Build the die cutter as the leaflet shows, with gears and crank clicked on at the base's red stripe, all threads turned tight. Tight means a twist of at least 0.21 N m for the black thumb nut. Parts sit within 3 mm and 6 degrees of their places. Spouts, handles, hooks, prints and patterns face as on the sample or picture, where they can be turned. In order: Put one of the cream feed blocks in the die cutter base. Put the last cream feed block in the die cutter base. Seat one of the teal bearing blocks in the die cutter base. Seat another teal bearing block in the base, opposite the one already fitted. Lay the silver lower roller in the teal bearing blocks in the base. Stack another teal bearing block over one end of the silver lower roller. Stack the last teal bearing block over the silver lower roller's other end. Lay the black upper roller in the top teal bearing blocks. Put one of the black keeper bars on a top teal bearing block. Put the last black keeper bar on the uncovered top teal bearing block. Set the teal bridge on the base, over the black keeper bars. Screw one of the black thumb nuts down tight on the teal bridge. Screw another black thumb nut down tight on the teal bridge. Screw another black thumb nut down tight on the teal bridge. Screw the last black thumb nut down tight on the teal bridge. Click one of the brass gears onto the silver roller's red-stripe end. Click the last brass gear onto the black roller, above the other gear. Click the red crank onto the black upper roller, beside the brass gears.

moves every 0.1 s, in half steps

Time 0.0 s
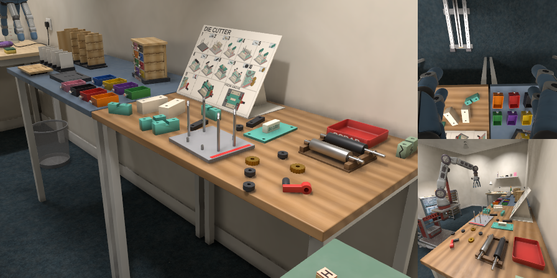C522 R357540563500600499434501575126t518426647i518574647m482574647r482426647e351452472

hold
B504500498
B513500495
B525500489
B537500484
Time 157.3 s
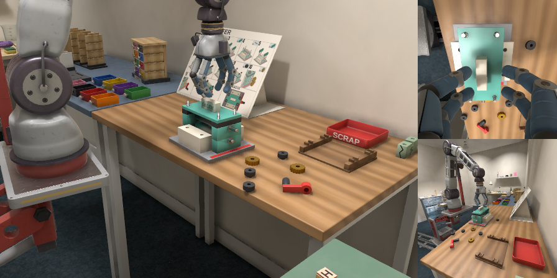C522 R504570521501600500578500563044t519470647i518530647m482530646r482471646e437450484

R554480555500484502500r500499500
R564508567500482502500
R566526569500482500500
R561540564500480500500
R554550555500480500500
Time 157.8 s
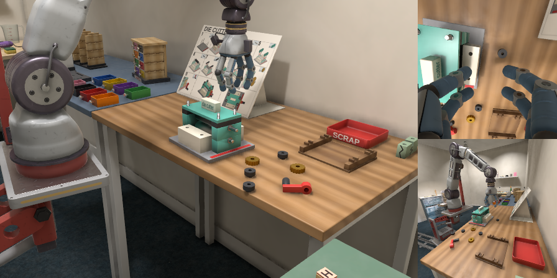C522 R521575538499600499566501575045t519470647i518531647m482530646r482470646e452459495

R542558543500486500500
R531562531
R521566520502500498500
R512568512
R505556505
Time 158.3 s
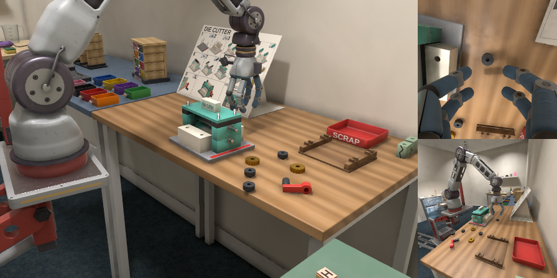C522 R527593544499600499563501578045t519470647i518531647m482530646r482470646e465469504

R502538502
R500518500
hold
hold
R500510500t500502500i500498500m500499500r500501500
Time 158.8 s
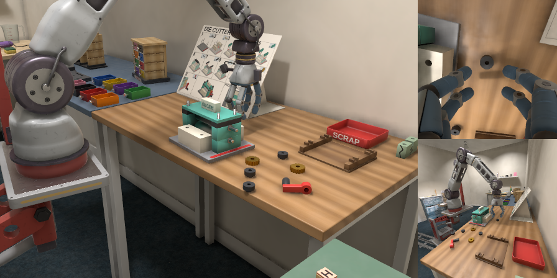C522 R527596544500600500563500578044t519470647i518531647m482530646r482470646e467471506

R500522500i500496500m500497500r500503500
R500536500t500510498i500486497m500486497r500514497
R500544498t500501500i500498500m500498500r500502500
R500544498
R500536500
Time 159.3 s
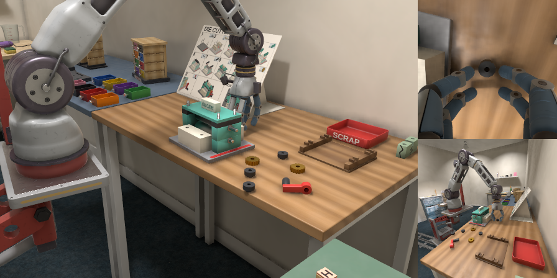C522 R527606544500600500563500578036t519473646i518526646m482526646r482474646e471476508

R500528500
R500518500
R500508500i500501500
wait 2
Rt500503500i500497500m500497500r500503500
R500502500t500507500i500493500m500494500r500506500
